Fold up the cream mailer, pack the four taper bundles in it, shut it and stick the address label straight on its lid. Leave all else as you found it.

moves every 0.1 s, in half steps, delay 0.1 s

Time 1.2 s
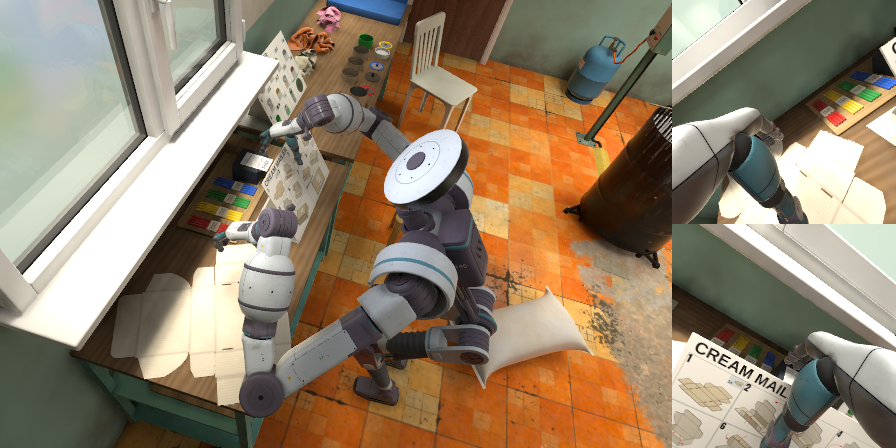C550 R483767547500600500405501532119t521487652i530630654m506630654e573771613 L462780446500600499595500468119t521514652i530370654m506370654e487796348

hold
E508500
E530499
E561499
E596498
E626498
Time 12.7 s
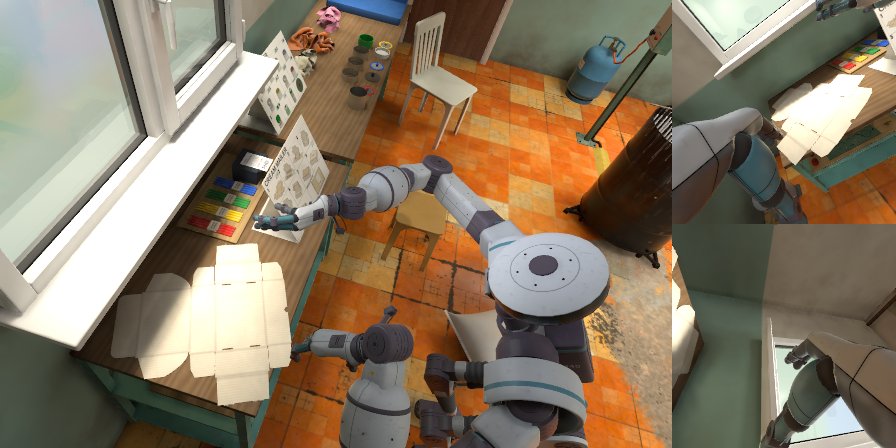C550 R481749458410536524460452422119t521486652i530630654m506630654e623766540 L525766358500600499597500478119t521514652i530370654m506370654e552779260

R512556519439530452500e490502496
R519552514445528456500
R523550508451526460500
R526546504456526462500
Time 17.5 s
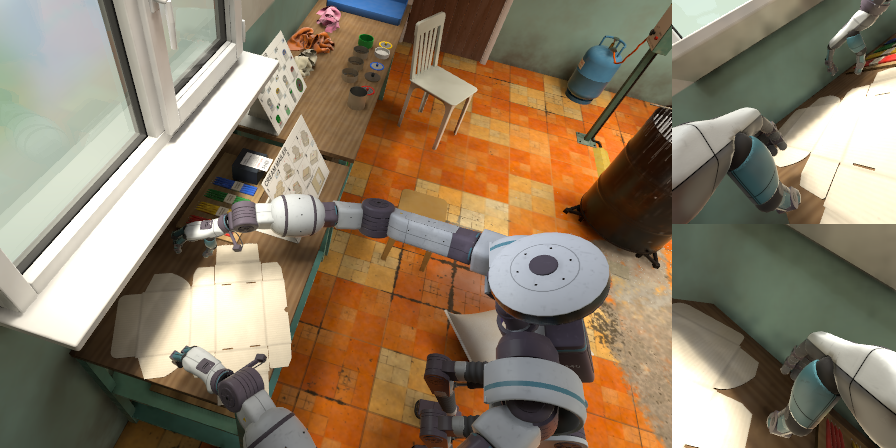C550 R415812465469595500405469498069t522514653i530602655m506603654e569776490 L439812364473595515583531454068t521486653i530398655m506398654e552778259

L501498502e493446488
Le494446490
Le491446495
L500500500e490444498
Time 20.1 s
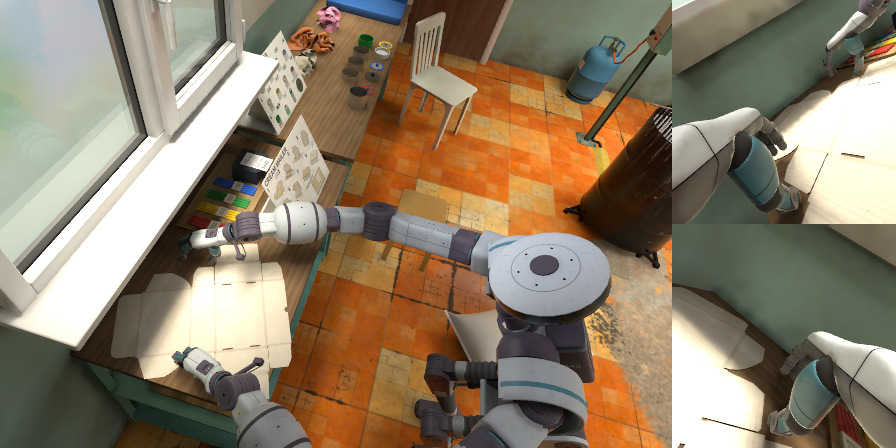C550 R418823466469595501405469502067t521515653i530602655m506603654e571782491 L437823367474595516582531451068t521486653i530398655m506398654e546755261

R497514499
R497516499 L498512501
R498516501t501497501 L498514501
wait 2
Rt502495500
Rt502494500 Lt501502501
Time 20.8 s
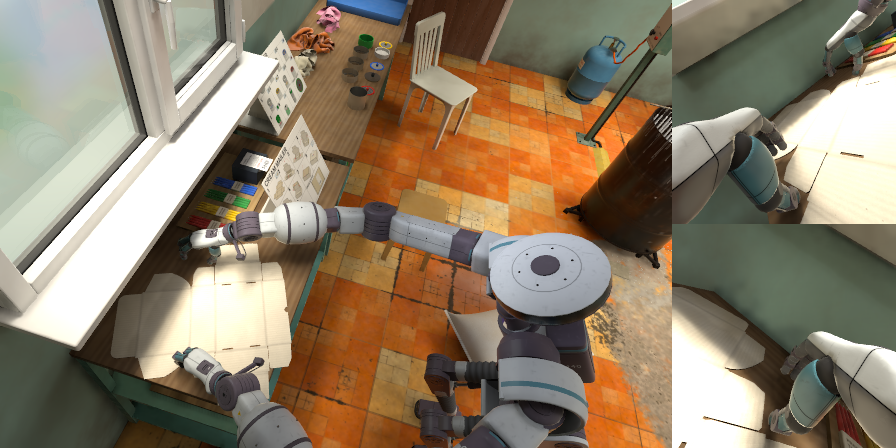C550 R418823466470595501405470502066t521516653i530602655m506603654e571782491 L438823367474595516582530451067t521485653i530398655m506398654e546755261

R497516499
R505512496t502494500 L504510509
R516510491t502493500 L512508514t501503500
R531506487 L523508514e504506494
R544506486t502492500 L530506505t503504500
R554506490t502492500e542518548 L533504497t503505500
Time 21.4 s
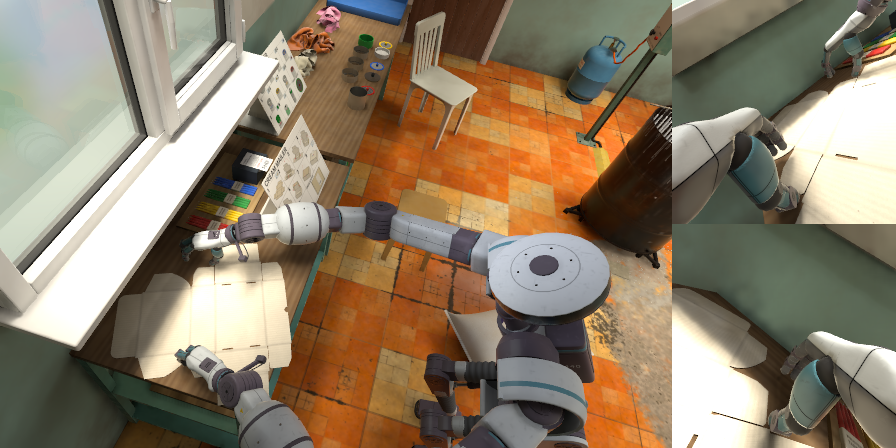C550 R423823464469595501405469502067t522515653i530602655m506603654e576784496 L440823369474595516582530451066t520484653i530398655m506398654e546755260

R562506494e548516552 L531506491
R566506498t501493500e550516553 L521506493t502505500
R567508500e552518548 L512506497
R568508502t500495500e552516546
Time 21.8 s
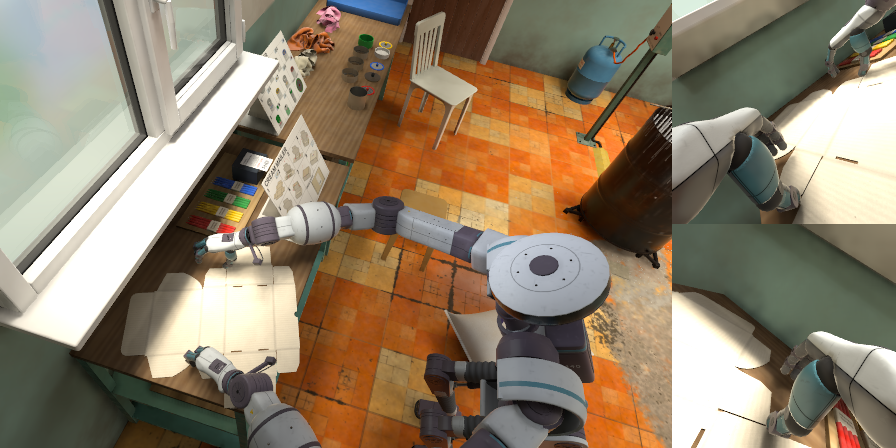C550 R435823463469595501405469502070t523512653i530602655m506603654e585787506 L446823368474595516581531451067t522485653i530398655m506398654e549756257

R567508500t499495500e551512544 L502506499t500506500
R567508500t499496500 L503506501
R567508500t498496500
R568508498 L502506504t500506500
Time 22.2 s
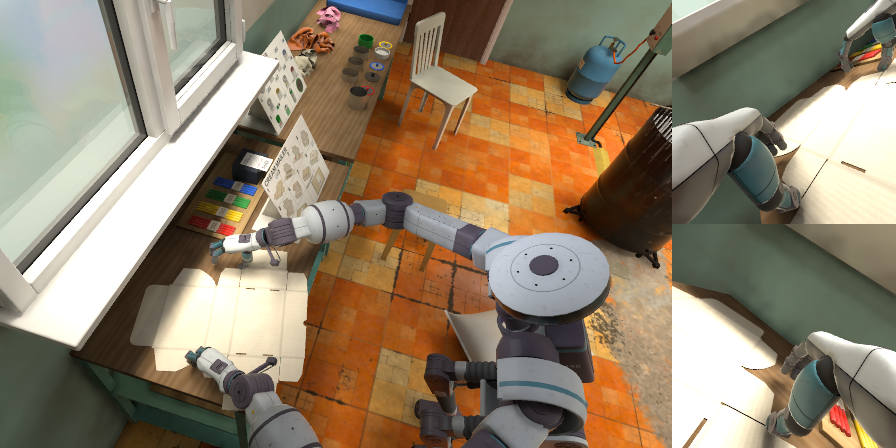C550 R449823463469595501405469502069t523513653i530602655m506603654e595790515 L446823368474595516582531451068t522486653i530398655m506398654e549756257

R568508496 L502506504
R568508496t499496500e549504534 L504506505t500506500
R566508496e546502533 L504506505
R560508494e542502528 L507506506
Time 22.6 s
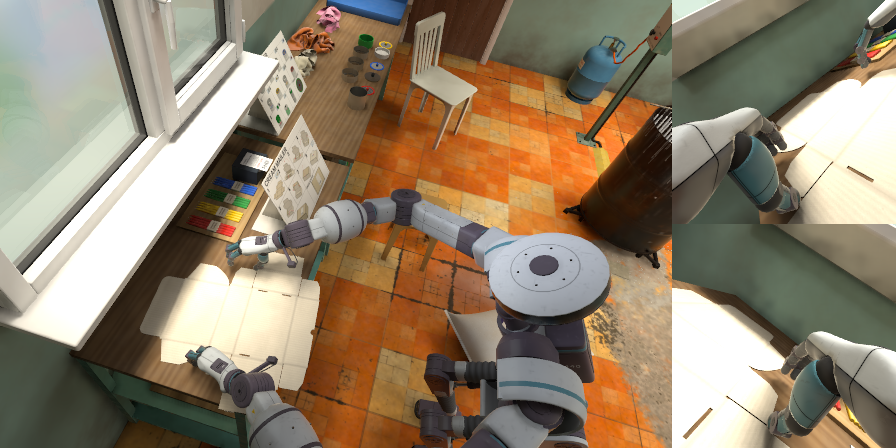C550 R462823463469595501405469502069t521513653i530602655m506603654e604791522 L447823369474595516581531451069t521487653i530398655m506398654e549756257

R553508493e538504523 L509506505
R547508493t500495500 L510506502t502505500
R539508495 L509506501
R524508496
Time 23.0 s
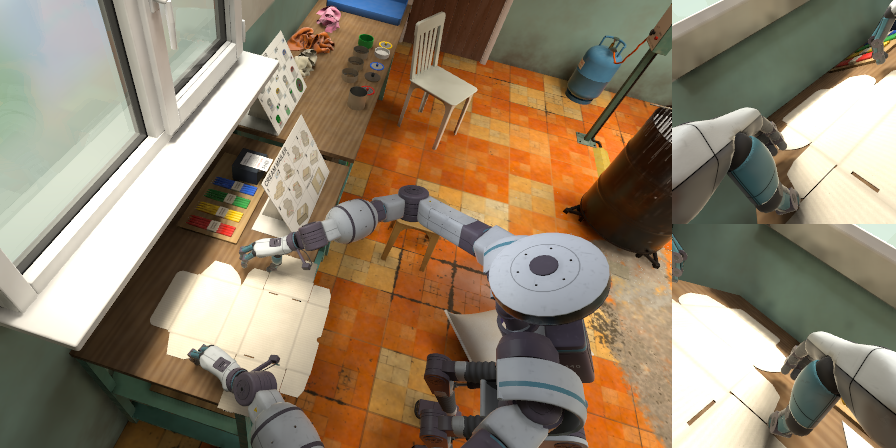C550 R473823462469595501405469502068t521514653i530602655m506603654e611791526 L448823369474595516581531451069t521487653i530398655m506398654e549756256

Lt502504500
Rt501495500 Lt502503500
hold
Lt502502500
R496508502t501494501 B499501499
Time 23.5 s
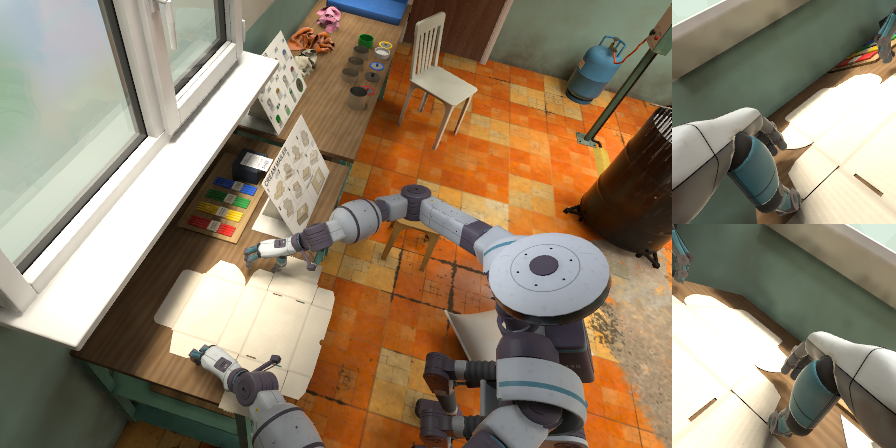C550 R475823461469595501405469502068t521514653i530602655m506603654e611791526 L449823369474595516581531451070t521488653i530398655m506398654e549756256

R492508501 L496506502500498500500 B497502498
R486508502500498500500t501494500 L492506501t502501501 B494504497
R481508501 L488506503 B492506496
R477508503 L486506502501498502500 B490507495
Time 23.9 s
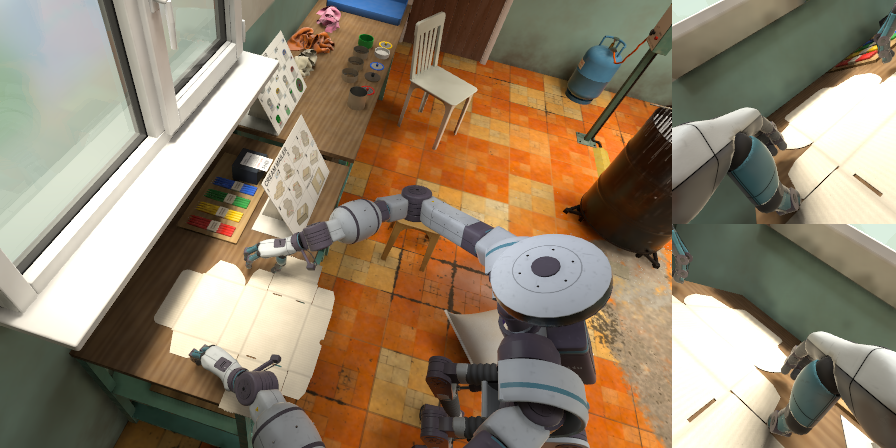C550 R475823461470595501405470501068t521514653i530602655m506603654e612791524 L449823369474595516581530451069t521487653i530398655m506398654e549756256

R475508502501498502500t501494500 L481508502501496502500t502501500 B489508493
R471508504501496502500 L480508500500496500500 B488509493
R471508504 L479508502500496500500 B488510493
R471508504500498500500t501495500e483494492 L479508503 B487510493
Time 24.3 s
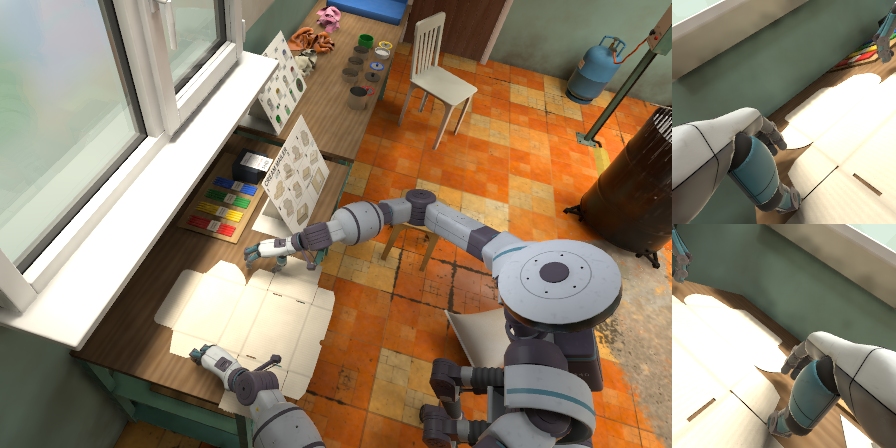C550 R475823461470595501405470501069t522513653i530602655m506603654e616791519 L449823369474595516582530451069t522487653i530398655m506398654e549756256

R470508502 L481506502501496502500t501501500 B488509493
R473508503501498502500 L483506501 B489508494
R478508504 L483506501t501501500 B491507495
R481508502498498501500 L486506502500498500500t500501500 B492506495
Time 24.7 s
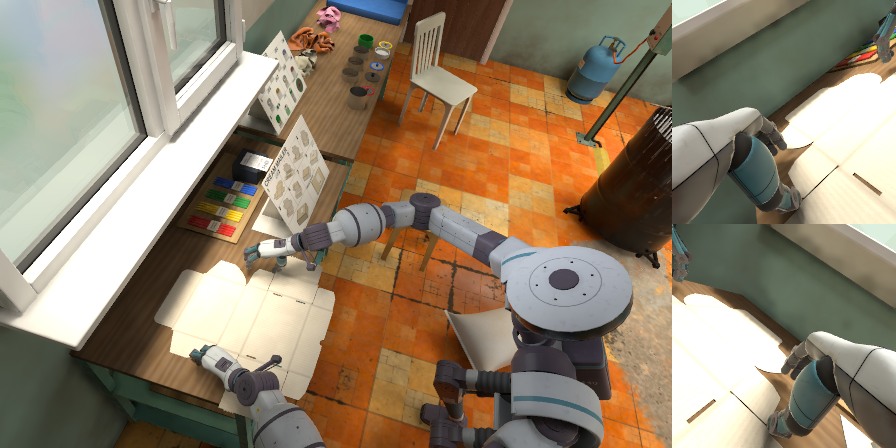C550 R475823461469595502405469502070t522512653i530602655m506603654e618790514 L449823369474595516581531451069t523487653i530398655m506398654e550757256

R487508500498498501500t501496500 L489508501e496498506 B494504496
R492508502 L494506501500498500500e496498506
Rt501497500
Lt500501500
